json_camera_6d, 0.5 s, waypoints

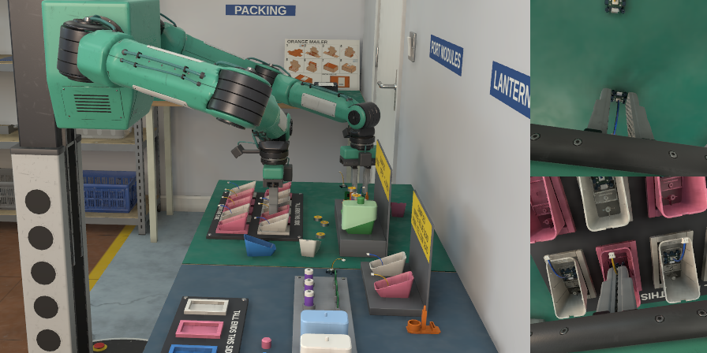R 21 81 1728, -1 96 28, 5 -27 96, 0. L 265 35 1970, -1 96 27, 99 -3 15, 20. Base. Camera 1382, 1 -96 -27
{"right": {"position": [0.021, 0.081, 1.728], "rotation": [-0.998, -0.020, 0.051, 0.054, -0.275, 0.960], "gripper": 0.000}, "left": {"position": [0.265, 0.035, 1.970], "rotation": [-0.149, -0.270, 0.951, 0.989, -0.030, 0.146], "gripper": 0.020}, "base": [0.000, 0.000, 0.000]}

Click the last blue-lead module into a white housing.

{"right": {"position": [0.021, 0.088, 1.731], "rotation": [-0.998, -0.020, 0.051, 0.055, -0.275, 0.960], "gripper": 0.000}, "left": {"position": [0.265, 0.035, 1.970], "rotation": [-0.149, -0.269, 0.952, 0.989, -0.029, 0.146], "gripper": 0.000}, "base": [0.000, 0.000, 0.000]}
